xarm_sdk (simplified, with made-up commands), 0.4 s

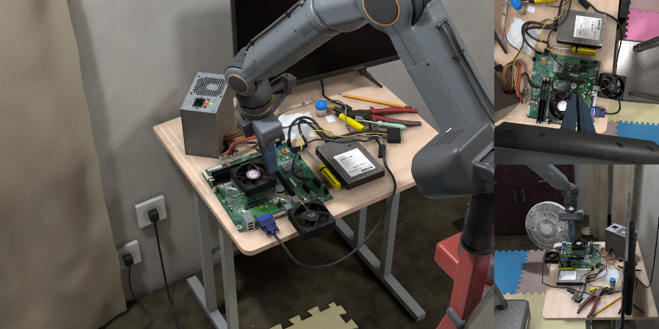R 619 168 101, -1 -16 -99, -100 6 0, 4. Camera -564 814 1312, 67 -33 -67, -48 -88 -4
arm.set_servo_cartesian([618.8, 167.8, 101.2, -179.8, -9.4, -93.3])
arm.set_gripper_position(25)

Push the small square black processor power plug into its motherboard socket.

arm.set_servo_cartesian([604.7, 157.3, 93.2, -180.2, 7.0, -93.3])
arm.set_gripper_position(1)
